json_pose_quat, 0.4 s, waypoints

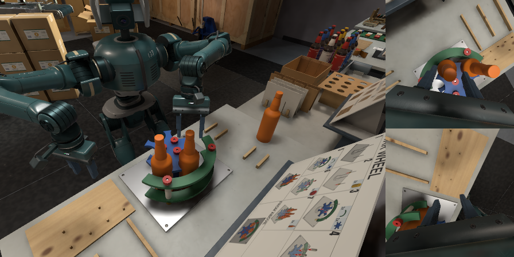R 432 -361 214, -1 0 -100, -80 -60 1, 48. L 542 -48 278, 27 -24 -93, -63 -77 1, 60. Base. Camera 919 -362 724, -57 49 -65, 63 78 3
{"right": {"position": [0.432, -0.361, 0.214], "rotation": [0.002, 0.895, -0.447, -0.004], "gripper": 0.048}, "left": {"position": [0.542, -0.048, 0.278], "rotation": [0.066, 0.926, -0.331, 0.172], "gripper": 0.060}, "base": [0.000, 0.000, 0.000]}

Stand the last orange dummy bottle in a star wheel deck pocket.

{"right": {"rotation": [0.004, 0.894, -0.449, -0.004]}, "left": {"position": [0.534, 0.022, 0.318], "rotation": [0.067, 0.926, -0.331, 0.170]}}
